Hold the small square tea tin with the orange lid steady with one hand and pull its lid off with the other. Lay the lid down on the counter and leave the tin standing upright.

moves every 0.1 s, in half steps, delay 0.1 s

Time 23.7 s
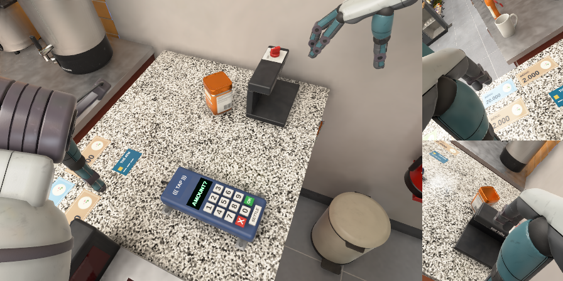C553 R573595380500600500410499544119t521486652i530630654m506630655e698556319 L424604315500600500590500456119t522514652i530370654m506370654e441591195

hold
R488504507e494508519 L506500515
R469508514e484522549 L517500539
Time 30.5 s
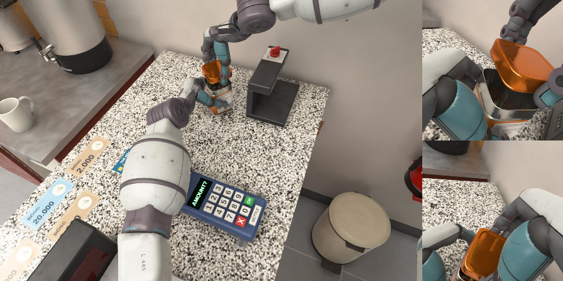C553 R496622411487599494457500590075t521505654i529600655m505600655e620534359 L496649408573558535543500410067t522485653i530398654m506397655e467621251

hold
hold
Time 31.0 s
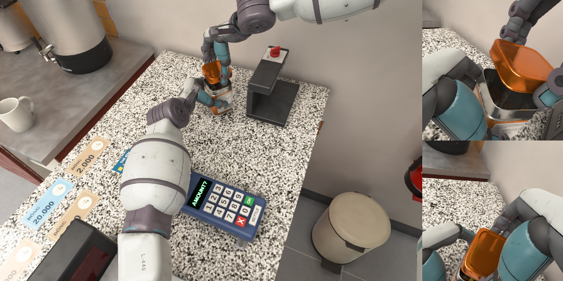C553 R496622411487599494457500590075t521505654i529600655m505600655e620535360 L496649408573559535543500410067t522485653i530398654m506397655e467621251

R474496574
R468502591
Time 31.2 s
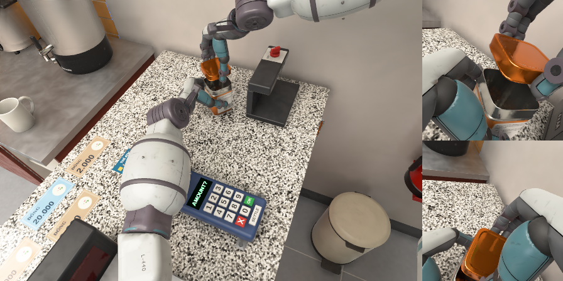C553 R494621416487599494457500590075t521505654i529600655m505600655e617537362 L496649408573559535543500410067t522485653i530398654m506397655e467620251

R464514601
R465532601
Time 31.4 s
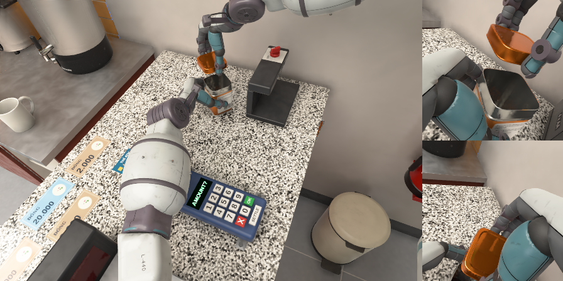C553 R490621426488599494457501590075t521505654i529600655m505600655e612541366 L496649408573559535543500410067t522485653i530398654m506397655e467620251

R468556591
R474574578503502501500e440542527
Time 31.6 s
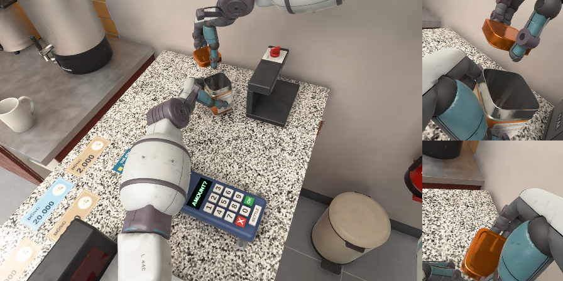C553 R487625435488599493457501590075t521505654i529600655m505600655e606546369 L496649408573559535543500410067t522485653i530398654m506397655e467620251

R480590559e446538522
R486600542e454536520
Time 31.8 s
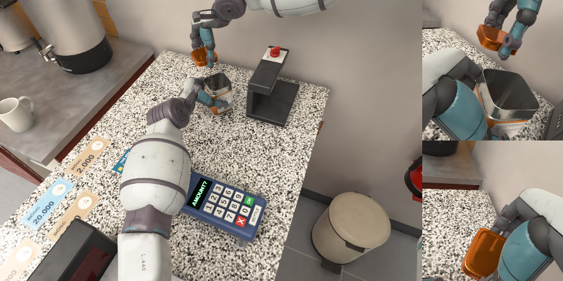C553 R484633443488599493458501591075t521505654i529600655m505600655e600550372 L496649408573559535543500410067t522485653i530398654m506397655e467620251

R493602526
R497596514 Lt501463493i500524497m500513498
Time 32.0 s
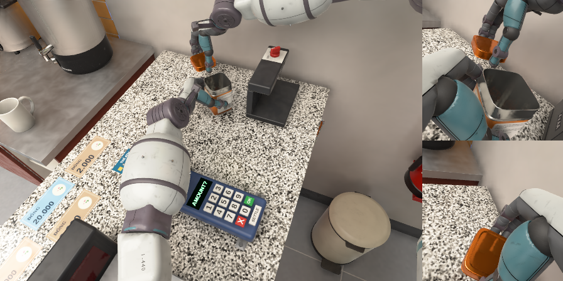C553 R483643447488599494458501591075t521505654i529600655m505600655e596554374 L496649408573559535543500410067t522485653i530398654m506397655e467620251

R498574505 L500500500t500487499i500508500m500505500
R500552500t501538496i500476496m501486497 L500498500t500501500i500499500m500499500
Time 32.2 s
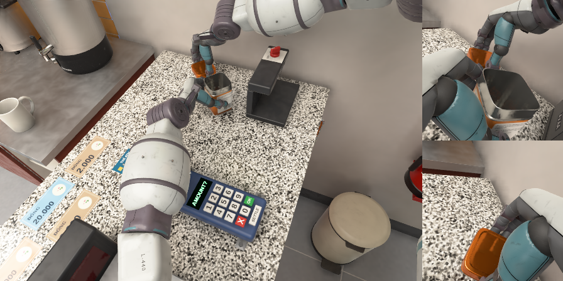C553 R482652448488599494458500591075t521505654i529600655m505600655e594557375 L496649408573559535543500410067t522485653i530398654m506397655e467620251

R500530500t500513500i500492499m500495499
R501518497t500499500i500501500m500500501 Li500499500m500499500
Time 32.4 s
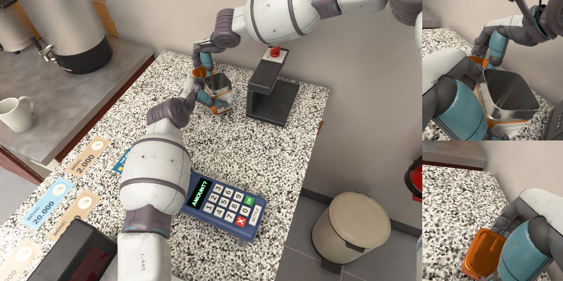C553 R482656448487599495458499591075t521504653i529600655m505600654e593557375 L496649408573559535543500410070t522487654i530396655m506396655e467620251

Rm500501501 Lt501500500
Ri500501500m500502501 Lt501502500i500498500m500497500
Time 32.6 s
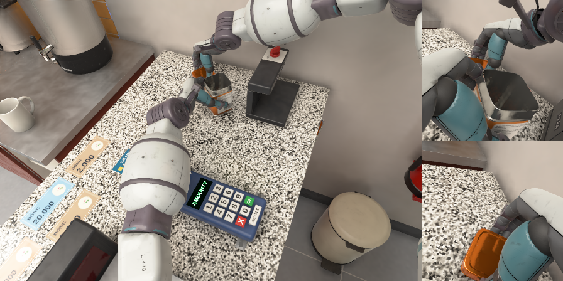C553 R482656448487599496458498591078t521502653i529601654m505600654e593557375 L496648408573559535543500410072t522487653i530395655m506395655e467620251

Rt500501500i500501500 Lt500506500i500493500m500493500
Rt500499500i500503500m500505501 L499502503t500510500i500490500m500491500
